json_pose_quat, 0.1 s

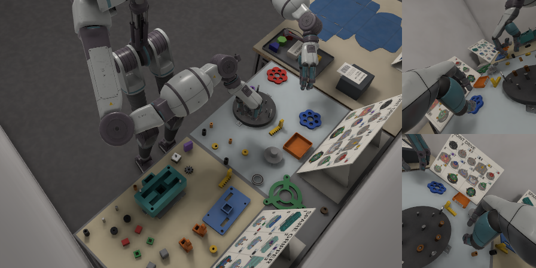R 534 96 963, 4 1 -100, 97 23 4, 12, tips 21 35 153, 23 81 155, 9 54 92. L 570 388 970, 35 -32 -88, -66 58 -48, 30, tips 21 -33 153, 30 -83 155, 6 -83 155. Base. Camera 1111 -698 2249, -41 38 -83, 65 76 3
{"right": {"position": [0.534, 0.096, 0.963], "rotation": [0.014, 0.619, 0.785, 0.015], "gripper": 0.012, "thumb": [0.021, 0.035, 0.153], "index": [0.023, 0.081, 0.155], "middle": [0.009, 0.054, 0.092]}, "left": {"position": [0.570, 0.388, 0.970], "rotation": [0.099, -0.397, 0.884, -0.225], "gripper": 0.030, "thumb": [0.021, -0.033, 0.153], "index": [0.030, -0.083, 0.155], "middle": [0.006, -0.083, 0.155]}, "base": [0.000, 0.000, 0.000]}

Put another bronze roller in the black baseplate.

{"right": {"position": [0.538, 0.044, 0.955], "rotation": [0.012, 0.601, 0.799, 0.014], "thumb": [0.021, 0.036, 0.153], "middle": [0.009, 0.055, 0.093]}, "left": {"position": [0.570, 0.389, 0.969], "rotation": [0.099, -0.397, 0.884, -0.224], "thumb": [0.021, -0.032, 0.153], "index": [0.030, -0.084, 0.155]}}
